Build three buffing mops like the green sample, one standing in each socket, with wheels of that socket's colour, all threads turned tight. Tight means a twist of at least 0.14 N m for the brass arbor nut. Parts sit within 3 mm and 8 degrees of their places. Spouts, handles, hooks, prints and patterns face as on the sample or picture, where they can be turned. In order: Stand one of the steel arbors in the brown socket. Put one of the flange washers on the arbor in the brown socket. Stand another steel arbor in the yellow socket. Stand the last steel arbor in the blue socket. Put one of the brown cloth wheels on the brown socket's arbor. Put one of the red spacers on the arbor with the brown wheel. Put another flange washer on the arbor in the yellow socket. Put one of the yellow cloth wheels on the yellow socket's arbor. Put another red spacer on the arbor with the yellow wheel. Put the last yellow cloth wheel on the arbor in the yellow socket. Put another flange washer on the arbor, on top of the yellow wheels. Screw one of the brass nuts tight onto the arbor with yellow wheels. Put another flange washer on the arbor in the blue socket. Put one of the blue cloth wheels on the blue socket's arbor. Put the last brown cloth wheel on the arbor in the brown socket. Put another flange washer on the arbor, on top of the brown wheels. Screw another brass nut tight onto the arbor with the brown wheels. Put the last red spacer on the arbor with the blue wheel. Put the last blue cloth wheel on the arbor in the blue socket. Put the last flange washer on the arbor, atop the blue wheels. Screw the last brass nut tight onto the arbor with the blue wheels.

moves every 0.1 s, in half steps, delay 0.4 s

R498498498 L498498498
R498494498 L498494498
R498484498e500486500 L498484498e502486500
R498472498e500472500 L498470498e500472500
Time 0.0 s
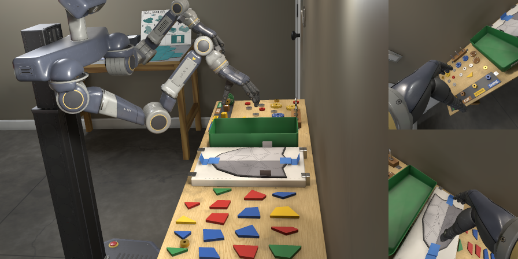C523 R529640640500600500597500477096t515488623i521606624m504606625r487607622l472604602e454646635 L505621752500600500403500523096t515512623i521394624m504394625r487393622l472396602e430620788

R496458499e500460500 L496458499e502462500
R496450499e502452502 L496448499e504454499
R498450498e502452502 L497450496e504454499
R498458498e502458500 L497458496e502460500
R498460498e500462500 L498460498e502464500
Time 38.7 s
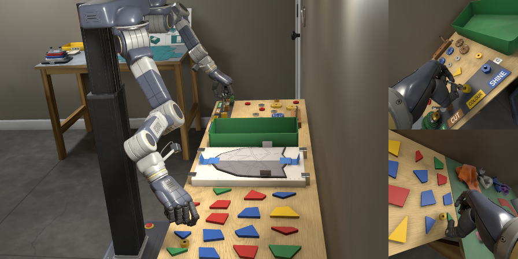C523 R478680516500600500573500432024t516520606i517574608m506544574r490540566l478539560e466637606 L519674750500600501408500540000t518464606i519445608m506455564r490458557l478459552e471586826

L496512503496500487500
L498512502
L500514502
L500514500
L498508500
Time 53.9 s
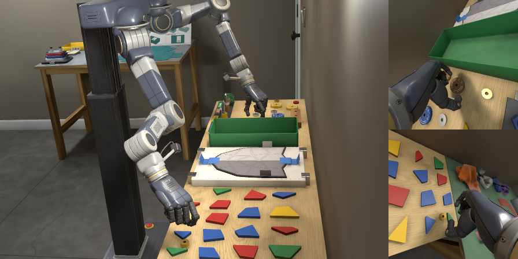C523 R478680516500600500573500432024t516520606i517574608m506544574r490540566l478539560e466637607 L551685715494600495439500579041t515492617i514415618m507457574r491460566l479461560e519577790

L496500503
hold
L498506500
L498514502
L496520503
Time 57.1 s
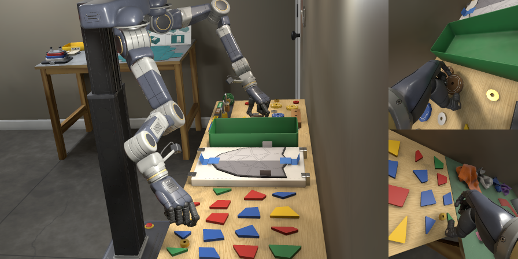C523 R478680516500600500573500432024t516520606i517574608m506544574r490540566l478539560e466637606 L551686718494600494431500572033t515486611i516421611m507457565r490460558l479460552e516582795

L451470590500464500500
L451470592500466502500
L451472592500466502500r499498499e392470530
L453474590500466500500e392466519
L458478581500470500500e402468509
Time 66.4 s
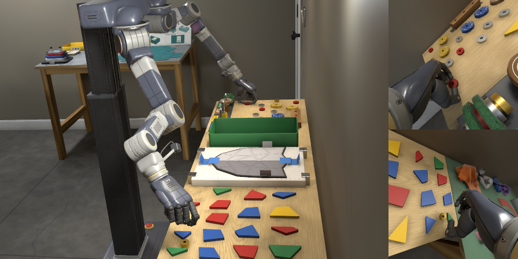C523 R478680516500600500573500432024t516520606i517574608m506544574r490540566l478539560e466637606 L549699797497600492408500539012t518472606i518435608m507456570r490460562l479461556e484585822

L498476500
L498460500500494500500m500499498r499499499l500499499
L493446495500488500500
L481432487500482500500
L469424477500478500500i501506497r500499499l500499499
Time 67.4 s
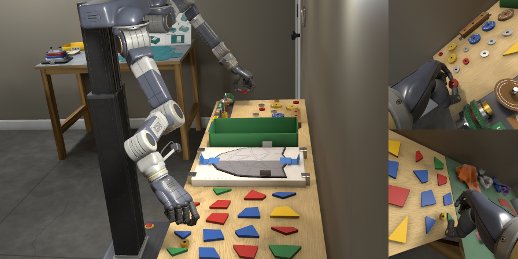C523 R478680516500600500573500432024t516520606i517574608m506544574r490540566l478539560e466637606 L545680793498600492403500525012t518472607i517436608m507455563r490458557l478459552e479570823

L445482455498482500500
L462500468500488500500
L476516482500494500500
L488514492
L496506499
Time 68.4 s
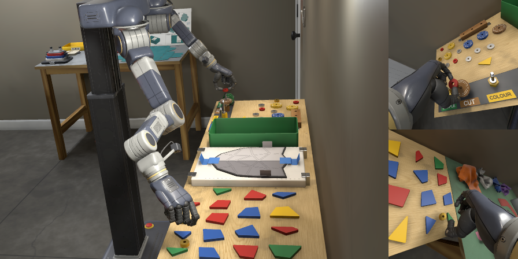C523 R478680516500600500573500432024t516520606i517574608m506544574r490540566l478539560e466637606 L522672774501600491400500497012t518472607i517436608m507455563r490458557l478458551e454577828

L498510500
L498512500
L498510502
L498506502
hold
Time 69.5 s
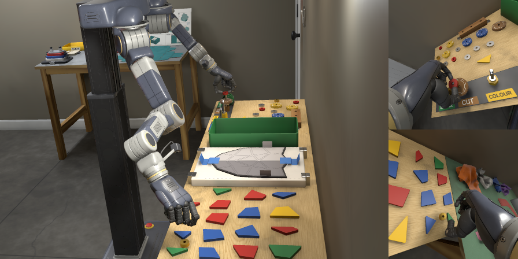C523 R478680516500600500573500432024t516520606i517574608m506544574r490540566l478539560e466637606 L522676774501600491400500497012t518472607i517436608m507455563r490458557l478458551e453581828

L498522500
L498516502
L498508500
hold
hold
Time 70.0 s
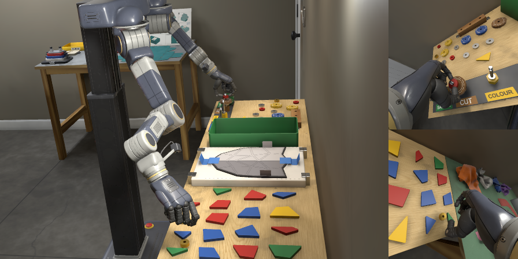C523 R478680516500600500573500432024t516520606i517574608m506544574r490540566l478539560e466637606 L522680774501600491400500497012t518472607i517436608m507455563r490458557l478458551e453586828

Lt500498498i501504498
Lt500499499i500502499
Lt500501500i500499500
Lt500503500i500498500
Lt500504501i500497500
Lt499505500i499496500
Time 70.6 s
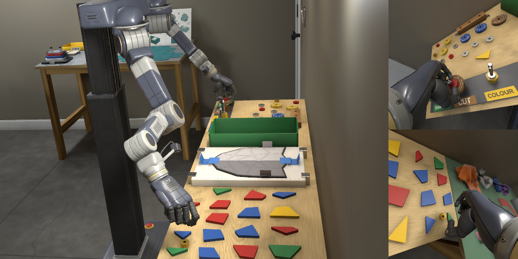C523 R478680516500600500573500432024t516520606i517574608m506544574r490540566l478539560e466637606 L522683774501600491400500497012t518472607i517435608m507455563r490458557l478458551e452589828

Lt499508501i499490500m500501505r500502503l501502502
Lt499506500i499492499m500500506r500502506l500501503
Lt499504499m500500506l501502506
Lm500500506
L500496502r500500502l500500503
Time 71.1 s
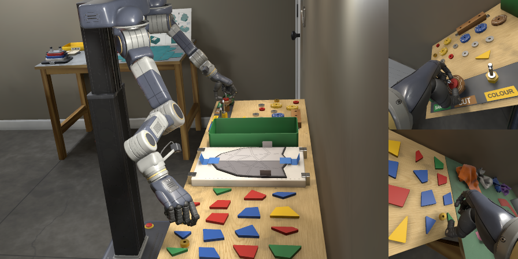C523 R478680516500600500573500432024t516520606i517574608m506544574r490540566l478539560e466637606 L522683774501600491400500497018t518476607i517432608m507455563r490458557l478458551e452589828

L498482502m500501503r500500502l500500502
L500464500r500500502l500500502e511458504
L508446499m500500501r500500502
L523438494r500500502
L552464487
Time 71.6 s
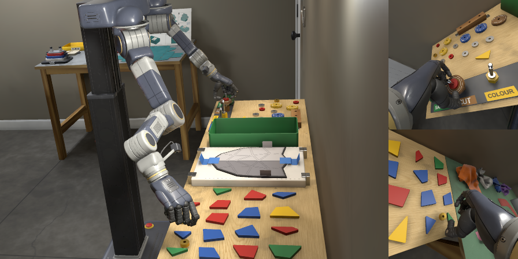C523 R478680516500600500573500432024t516520606i517574608m506544574r490540566l478539560e466637606 L522682774501600491400500497028t516482606i516424607m507456573r490460563l479460557e452588828

L580500482
L592524479e602518482
L592532481
L590536480
L586536481
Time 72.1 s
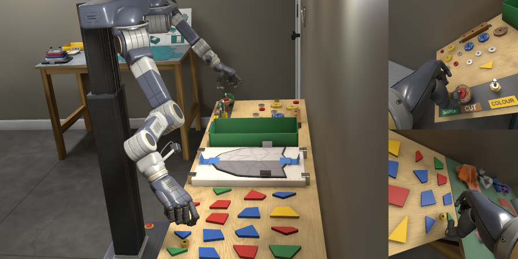C523 R477680516500600500573500432024t516520606i517574608m506544574r490540566l478539560e466637606 L528671773501600491400500497027t516482606i516424607m507456574r490460566l479461559e461576828

L586536481e582526457
L586538481
L582540481
L572540483
L549540491e531542468
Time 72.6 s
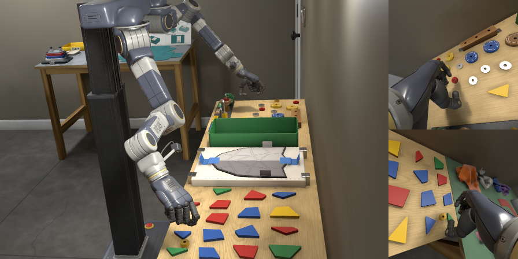C523 R478680516500600500573500432024t516520606i517574608m506544574r490540566l478539560e466637606 L554680767500600491400500497027t516482606i516424607m507456574r490460566l479461559e487583821

L526538497e511544482
L508522501e503528491
Le503508495
hold
hold
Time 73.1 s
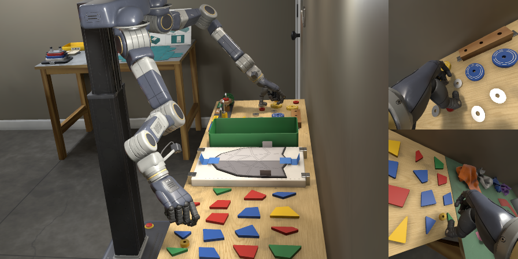C523 R478680516500600500573500432024t516520606i517574608m506544574r490540566l478539560e466637606 L575691762500600491400500497027t516482606i516424607m507456574r490460566l479460559e504591808

L498508500t500496500i500504500
L498516500i500505499m500500499r500500499
L498518500t500498500i500503500m499500500r500499500
L498514500500500500500t501496499i501505499m500500499r500500499
L498510500t501490497i501510497m500500497r500500497l500500498
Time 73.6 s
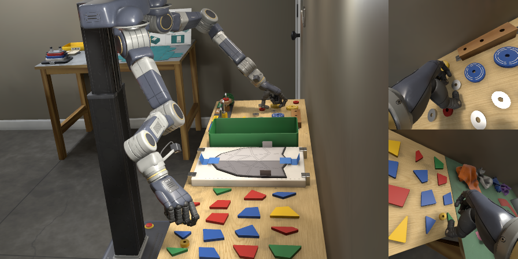C523 R478680516500600500573500432024t516520606i517574608m506544574r490540566l478539560e466637606 L577694762501600491400500497027t516482606i516424607m507456574r490460566l479460559e504594807

L498508500t500501500i500501500m500500501r500500501l500501500
Lt500503501i499495501r500500501
Lt500505502i499493503r500500502l500500501
Lt500502501i499496501
Li500499500
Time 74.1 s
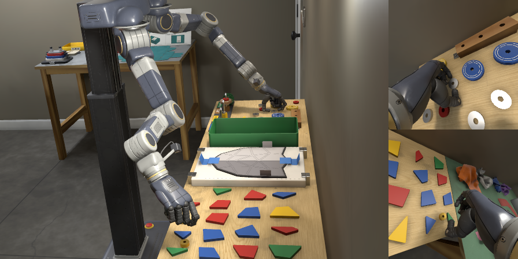C523 R478680516500600500573500432024t516520606i517574608m506544574r490540566l478539560e466637606 L576698762500600491400500497017t517476605i517432606m506456573r490460565l479460559e504598806

Lt501496500i501505500
Lt501495500
Li501505500
Li500505500
Li500505500
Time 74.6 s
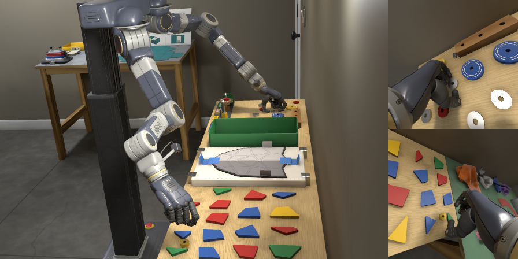C523 R478680516500600500573500432024t516520606i517574608m506544574r490540566l478539560e466637606 L576699762500600491400500497023t516479607i517427608m506456575r490460566l478461559e504598806

Lt500502499i500501499
Lt500499499i501502499m500500498r500500499l501500499
Lt500497498i501502498m500500497r500500497l501500497
Lt500497499m500500497
Lt500496499i500505499m500500497r500500497
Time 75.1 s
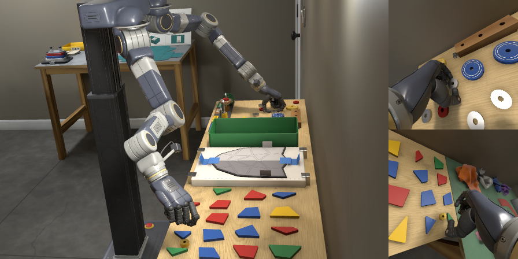C523 R478680516500600500573500432024t516520606i517574608m506544574r490540566l478539560e466637606 L576699762500600491400500497015t517475607i517434608m506456574r490460566l478461559e504598806

Lm500500497r500500497l501500498
Lm500500497l501499498
Lm500500497r500500497l500499498
Lm500500497r500500497l500500498
hold
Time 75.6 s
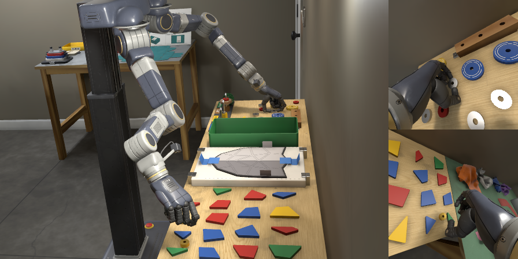C523 R478680516500600500573500432024t516520606i517574608m506544574r490540566l478539560e466637606 L576699762500600491400500497014t517474606i518434607m506456571r490460563l479461556e504598806

L498498500i501505498m500500497r500499498l500499498
L496488501
L492476499
L477462496500504500500m500499499r499499499l500499499
L458454493500510500500
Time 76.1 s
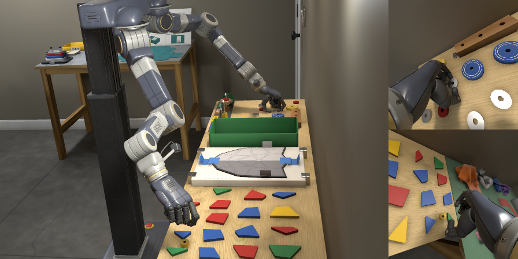C523 R478680516500600500573500432024t516520606i517574608m506544574r490540566l478539560e466637606 L576699762500600491400500497014t517473607i517434608m506456566r490460559l479460553e504598806

L435454489500516500500
L416458485500518500500r500498499
L407460482500520500500e455468534
L405458480500522502500e457464530
L403460481498522502500e452464529
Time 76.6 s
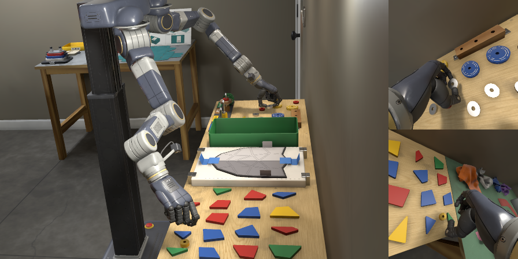C523 R478680516500600500573500432024t516520606i517574608m506544574r490540566l478539560e466637606 L570690760500600491400500502014t517473607i518434608m506455564r490459557l478458551e501593811

L403460481498520500500e454464525
L403458481500520500500e451462523
L405460480500520502500e455464518
L416466483500518502500
L427478487500516502500
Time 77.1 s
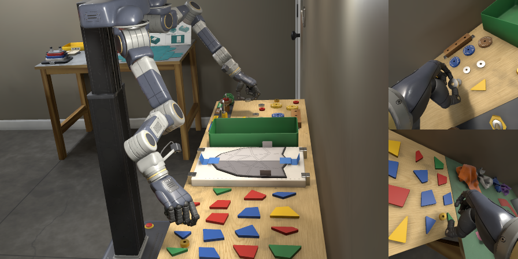C523 R478680516500600500573500432024t516520606i517574608m506544574r490540566l478539560e466636606 L544678755499600492402500522014t517473607i518434608m506455564r490457556l478458551e487585821

L445498489498512500500
L466514494498506500500
L483514497
hold
L498500502
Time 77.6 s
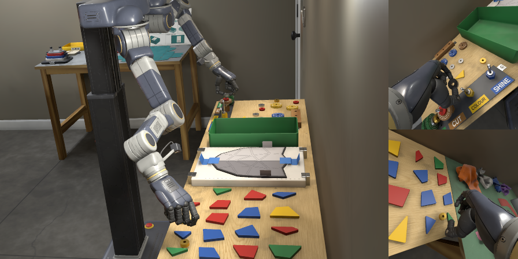C523 R478680516500600500573500432024t516520606i517574608m506544574r490540566l478539560e466636606 L521670750497600492407500538014t517473607i518434608m506455564r490457556l478458551e473577826

hold
L498500502500500502500
L498500502503500508500
L500500500507500515500
L502502500509500517500
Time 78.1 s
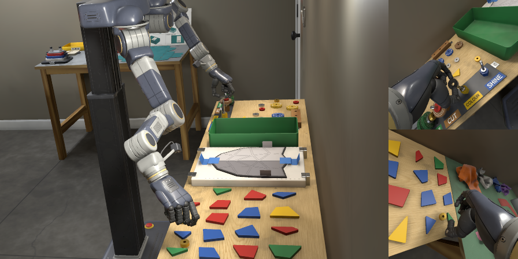C523 R478680516500600500573500432024t516520606i517574608m506544574r490540566l478539560e466636607 L518672749497600492408500539014t517473607i518434608m506455564r490457556l478458551e470581827

L500502500509500517500
L498504500
L498508500
L496510501500500500500
L496510503
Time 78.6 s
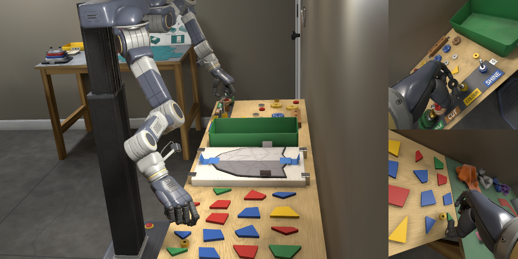C523 R478680516500600500573500432024t516520606i517574608m506544574r490540566l478539560e466636607 L518673750486599497409488539014t517473607i518434608m506455564r490457556l478458551e481573823

hold
L500502500
hold
hold
L498508502
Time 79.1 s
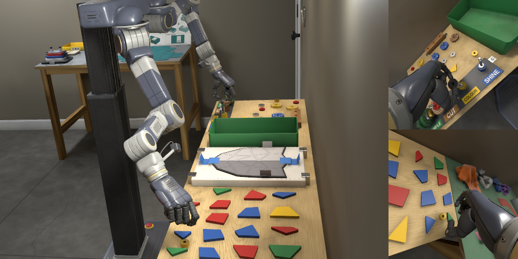C523 R477680516500600500573500432024t516520606i517574608m506544574r490540566l478539560e466636606 L518675750483598498409485539014t517473607i518434608m506455564r490457556l478458551e485573821

L498520502
L498528500
L498534500e504532501
L498534502
L498532500
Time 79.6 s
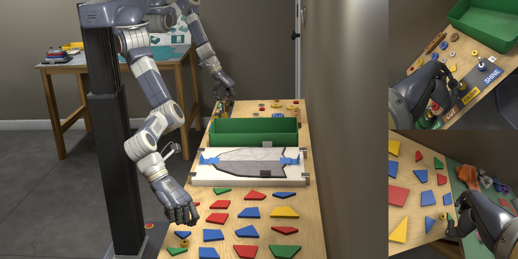C523 R478680516500600500573500432024t516520606i517574608m506544574r490540566l478539560e466636606 L518676750483598498409485539014t517473607i518434608m506455564r490457556l478458551e485574821

L498526500
L498518502
L498508502
hold
hold
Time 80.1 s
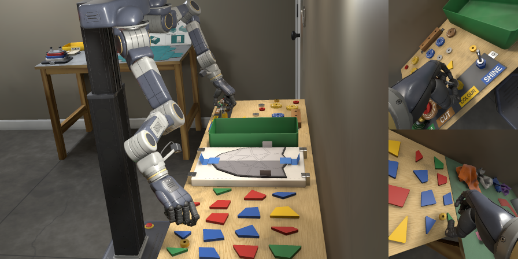C523 R478680516500600500573500432024t516520606i517574608m506544574r490540566l478539560e466637606 L518685749483598498409485539014t517473607i518434608m506455564r490457556l478458551e485583822

Lt500498499i501504499
Lt500499500i500501500
Lt500501500i500499500
Lt500503500i500498500
Lt500504500i500496500
Lt499505500i499495500
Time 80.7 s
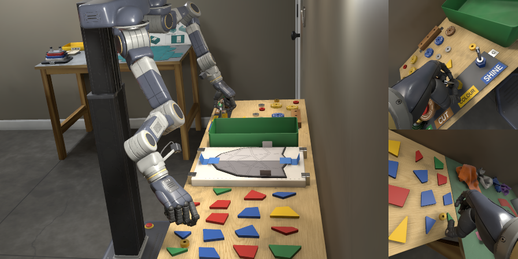C523 R478680516500600500573500432024t516520606i517574608m506544574r490540566l478539560e466637606 L518687750483598499409485539014t518473607i518434608m506455564r490457556l478458551e485586822

Lt498510503i498488502m500501505r500500503l500500503
Lt497515510i498485509m500502507r500502506l501502505
Lm500501507r500501504l500501503
Lt498507506i499493506m500500505r500502505l501503504
Lt498502502m500500504r500502504l500501504
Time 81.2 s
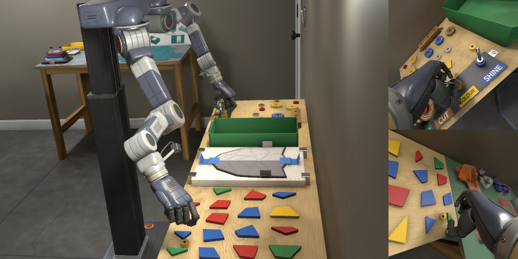C523 R478680516500600500573500432024t516520606i517574608m506544574r490540566l478539560e466637606 L518687750483598498409485539021t517478607i517430608m506455564r490457556l478458551e485586822

Lt499500501
L498496500t501500500r500500502
L498482500
L498462502
L501436504r500500501
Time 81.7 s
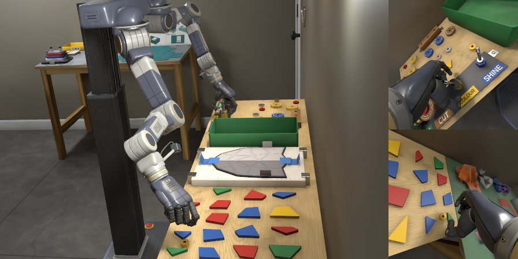C523 R478680516500600500573500432024t516520606i517574608m506544574r490540566l478539560e466637606 L518687750483598498409485539042t513492617i515414618m506457573r490460564l478461558e485586822

L509422506500498500500
L538444520499492496500e510422486
L569478536499484494500
L587504545497482494500
L592518549497482494500
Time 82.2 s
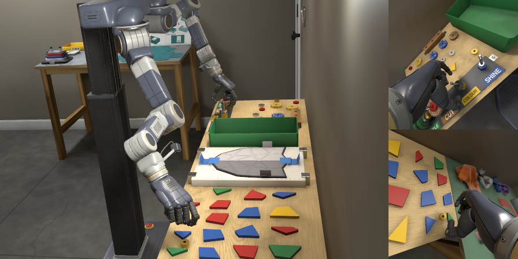C523 R478680516500600500573500432024t516520606i517574608m506544574r490540566l478539560e466637606 L518676750483599498409485538042t515492617i515414618m506457574r490460566l478461559e485577822

L592524549499482494500
L590524547499482492500
L590524547499482492500
L590524547499482494500e542514474
L590522547499484494500e540520475
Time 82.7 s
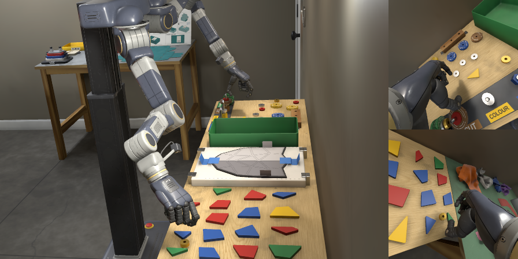C523 R478680516500600500573500432024t516520606i517574608m506544574r490540566l478539560e466637606 L542675762489599495403490523042t515492617i515414618m506457574r490460566l478461559e491567817

L592522547499484492500e529534483
L585524546499482492500e522548488
L576528541501484494500e520558488
L554534529501488494500e514560489
L529538517499492496500e507554493
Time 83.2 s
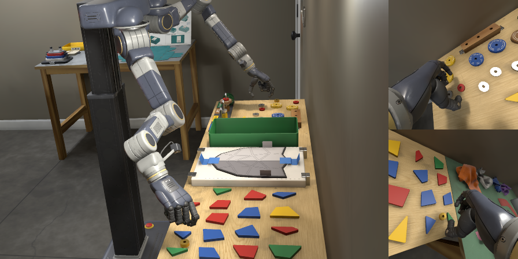C523 R478680516500600500573500432024t516520606i517574608m506544574r490540566l478539560e466637606 L566681773495600492400495508042t515492617i515414618m506457574r490460566l478461559e499571813

L512524508e500538498
L503506504
hold
hold
L498508500
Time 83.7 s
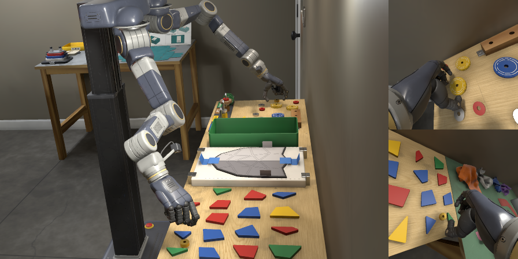C523 R478680516500600500573500432024t516520606i517574608m506544574r490540566l478539560e466637606 L582690781500600491400499497042t515492617i515414618m506457574r490460566l478461559e504584809

L496520501e494524501
L496522501e494532501
L498520502e492532501
L498514502e492524501
L498508500e498516498
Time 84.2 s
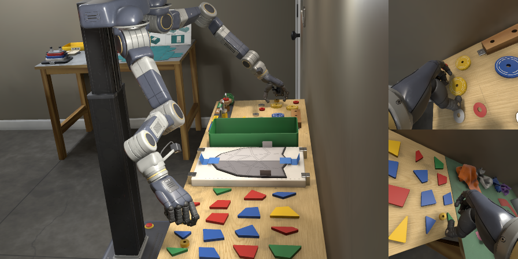C523 R478680516500600500573500432024t516520606i517574608m506544574r490540566l478539560e466637606 L582692781500600491400500497042t515492617i515414618m506457574r490460566l478461559e504587809

hold
L498500498
hold
hold
L498502500t500497497i500505494
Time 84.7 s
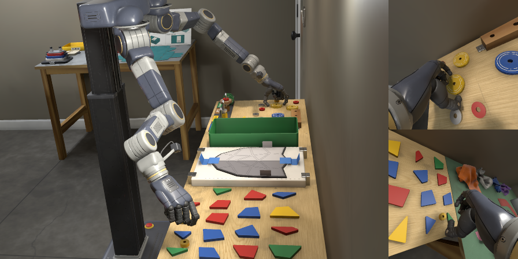C523 R478680516500600500573500432024t516520606i517574608m506544574r490540566l478539560e466637606 L582696782500600491400500497042t515492617i515414618m506457574r490460566l478461559e501594810

L498504500t501495492i501505492e494516501
L498506500t501495493i501505493e492520501
L498506502t501495493i501504495e492518501
Lt500500501i500501500e494514501
Lt500498502i500503501m500500499r500500499l501500499
Lt499496502i500505500m500500497r500500497l501500497
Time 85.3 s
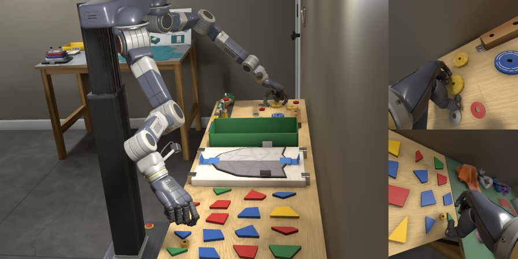C523 R478680516500600500573500432024t516520606i517574608m506544574r490540566l478539560e466637606 L582697781500600491400500497036t515489614i515419613m506457574r490460566l478461559e501596810

hold
Lt500494499i500505499m500500497r500500497
Lm500500497r500500497l501500498
L498498498m500500497l501499498
L496488499m500500497r500500497l500499498
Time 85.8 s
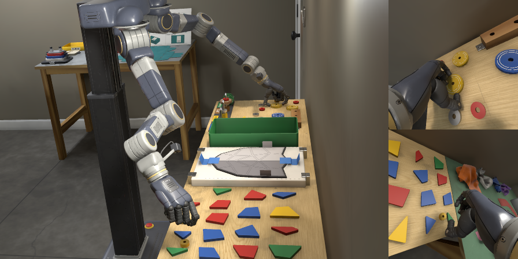C523 R478680516500600500573500432024t516520606i517574608m506544574r490540566l478539560e466637606 L582697782500600491400500497033t515487611i516421610m506457573r490460565l479461558e499598811

L489476498m500500497r500500497l500500498
L476464492500504500500
L462456482500508500500m500500497r500499497l500499498
L440458470500514500500
L422464463500516500500
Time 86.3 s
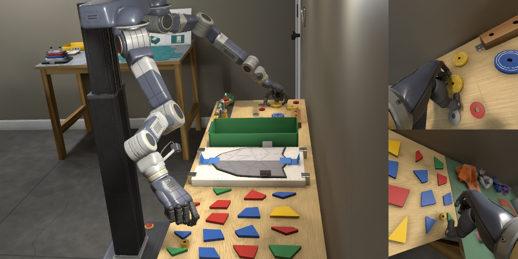C523 R478680516500600500573500432024t516520606i517574608m506544574r490540566l478539560e466637606 L582696781500600491400500497032t515486611i515421610m506457568r490460561l479460555e499598811

L413466459500516500500m500499498r499499499l500499499
L411464457500518500500
L409464457498518500500
L409466457498518502500m500499499r500498499e456478518
L409466455500518502500e460476515
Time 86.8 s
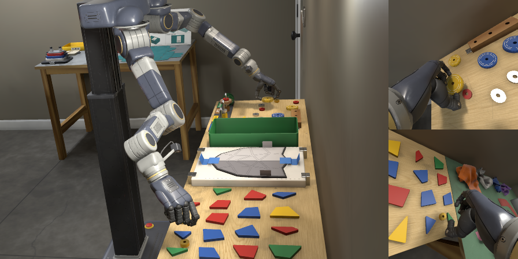C523 R478680516500600500573500432024t516520606i517574608m506544574r490540566l478539560e466637606 L569686775500600492400500506032t515486611i515421610m506457564r490459557l479459552e488594819

L411464455500518502500
L411464457498518500500
L411468459498518500500
L420472462500516502500
L431482468500514502500
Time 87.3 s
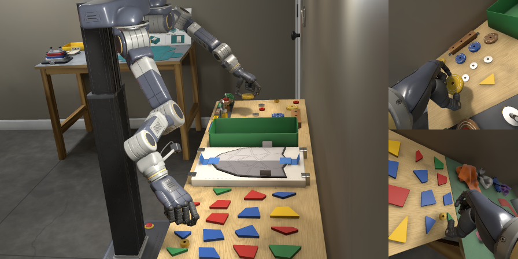C523 R478680516500600500573500432024t516520606i517574608m506544574r490540566l478539560e466637606 L542675761498600492403500524033t515486611i515421610m506455562r490457556l478458551e470589826

L451502478
L469518487500504500500
L484514493
hold
hold
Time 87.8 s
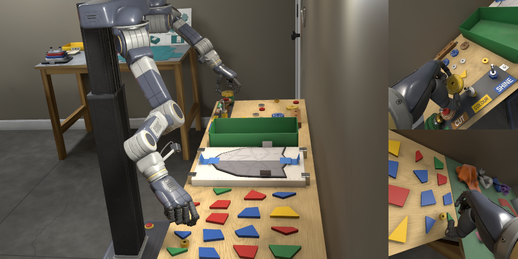C523 R477680516500600500573500432024t516520606i517574608m506544574r490540566l478539560e466637606 L522668751497600492407500538033t515486611i515421610m506455562r490457556l478458551e460588828

hold
L498504502
L498510502
L498510502
L498510502
